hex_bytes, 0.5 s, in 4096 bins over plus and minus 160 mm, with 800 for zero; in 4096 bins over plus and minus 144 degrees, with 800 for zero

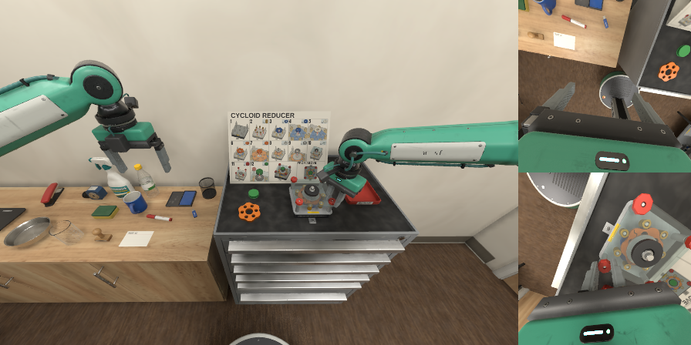R 243 437 376, 0 100 0, -62 0 78, 23. L -310 291 366, 0 100 0, 100 0 1, 110. Base. Camera 528, 0 65 76, 100 0 0

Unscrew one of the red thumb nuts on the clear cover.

7FA7FE7FD80280146EE3F800800800800800800000800800800
